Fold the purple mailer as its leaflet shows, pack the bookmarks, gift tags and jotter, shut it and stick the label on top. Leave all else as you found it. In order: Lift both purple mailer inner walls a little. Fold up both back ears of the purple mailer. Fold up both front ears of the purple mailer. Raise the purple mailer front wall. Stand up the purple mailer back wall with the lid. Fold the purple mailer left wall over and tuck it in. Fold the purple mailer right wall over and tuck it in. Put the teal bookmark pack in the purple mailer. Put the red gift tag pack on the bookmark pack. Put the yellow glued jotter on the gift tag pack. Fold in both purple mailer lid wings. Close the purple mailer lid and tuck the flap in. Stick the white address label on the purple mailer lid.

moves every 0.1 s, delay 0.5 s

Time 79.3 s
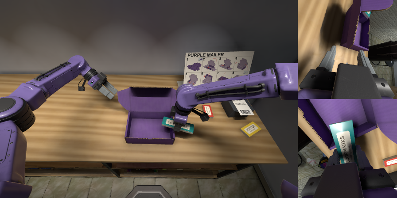C550 R534644325501600500525500597045e594540292 L457629362572562469499456410059e404580297 E500550

hold
hold
hold
R501515500
R501531499
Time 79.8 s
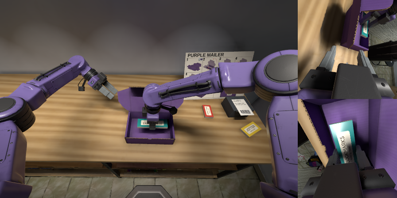C550 R506647329501600499501501600045e572548302 L457629362572562469499456410059e405580297 E500550

R501546499
R500549499e489528510
R500541499
R500529499
R500515500
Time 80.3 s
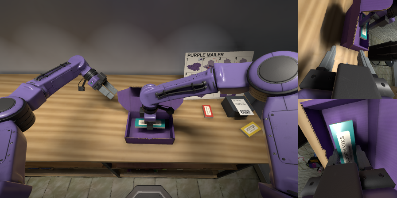C550 R504648329500600500501500600045e570549303 L457629362572562469499456410059e404580297 E500550

R500506499500500500515
R501501500
hold
hold
hold
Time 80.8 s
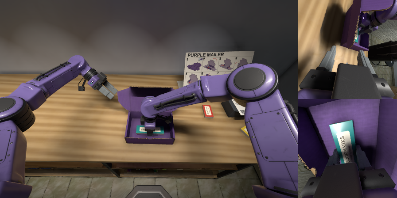C550 R504666329500600500501500600045e566559306 L457629361572562469499456410059e404580297 E500550

hold
R500487500
R500471499
R504451499e517470490
R511441497e526466486
R532445493500501500500
